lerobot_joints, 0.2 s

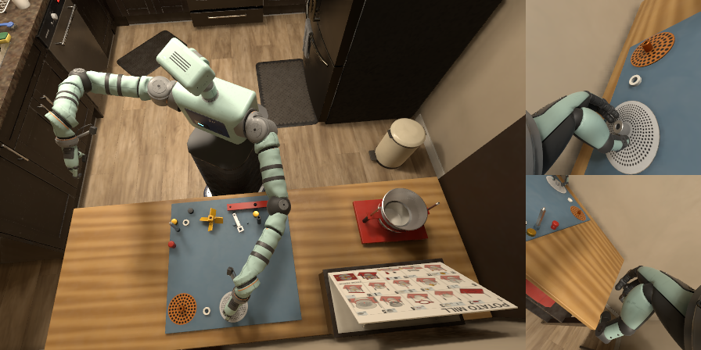R joints 87 88 -49 108 119 -92 45, 508 -294 286, 3 -14 -99, 91 42 -3, 28, tips 13 12 90, 13 67 92, 5 36 62. L joints 64 53 -37 49 87 -65 13, 689 405 35, 0 0 -100, -99 12 0, 33, tips 12 -17 104, 18 -62 106, 4 -62 105. Torso joints 227. Base. Camera 634 519 1207, -38 -19 -90, -43 90 -1
{"right_j1.pos": 86.8, "right_j2.pos": 87.6, "right_j3.pos": -49.3, "right_j4.pos": 108.0, "right_j5.pos": 118.6, "right_j6.pos": -92.1, "right_j7.pos": 44.8, "right_grip.pos": 34, "right_thumb_x.pos": 12.8, "right_thumb_y.pos": 11.6, "right_thumb_z.pos": 90.3, "right_index_x.pos": 13.0, "right_index_y.pos": 67.1, "right_index_z.pos": 91.6, "right_middle_x.pos": 5.4, "right_middle_y.pos": 36.4, "right_middle_z.pos": 62.1, "left_j1.pos": 63.8, "left_j2.pos": 52.5, "left_j3.pos": -37.1, "left_j4.pos": 49.3, "left_j5.pos": 86.6, "left_j6.pos": -64.8, "left_j7.pos": 13.2, "left_grip.pos": 40, "left_thumb_x.pos": 12.2, "left_thumb_y.pos": -16.7, "left_thumb_z.pos": 104.2, "left_index_x.pos": 17.7, "left_index_y.pos": -61.9, "left_index_z.pos": 105.7, "left_middle_x.pos": 3.7, "left_middle_y.pos": -62.0, "left_middle_z.pos": 105.3, "t1.pos": 226.8, "forward.pos": 0.0, "left.pos": 0.0, "turn_left.pos": 0.0}

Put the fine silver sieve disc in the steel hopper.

{"right_j1.pos": 86.8, "right_j2.pos": 87.7, "right_j3.pos": -49.3, "right_j4.pos": 108.1, "right_j5.pos": 118.6, "right_j6.pos": -92.1, "right_j7.pos": 44.8, "right_grip.pos": 35, "right_thumb_x.pos": 12.4, "right_thumb_y.pos": 11.1, "right_thumb_z.pos": 90.5, "right_index_x.pos": 12.7, "right_index_y.pos": 67.1, "right_index_z.pos": 91.6, "right_middle_x.pos": 5.5, "right_middle_y.pos": 36.6, "right_middle_z.pos": 61.8, "left_j1.pos": 63.5, "left_j2.pos": 52.1, "left_j3.pos": -37.0, "left_j4.pos": 48.8, "left_j5.pos": 86.3, "left_j6.pos": -64.0, "left_j7.pos": 12.5, "left_grip.pos": 41, "left_thumb_x.pos": 12.4, "left_thumb_y.pos": -16.5, "left_thumb_z.pos": 104.2, "left_index_x.pos": 17.7, "left_index_y.pos": -62.0, "left_index_z.pos": 105.7, "left_middle_x.pos": 3.7, "left_middle_y.pos": -62.1, "left_middle_z.pos": 105.3, "t1.pos": 226.8, "forward.pos": 0.0, "left.pos": 0.0, "turn_left.pos": 0.0}
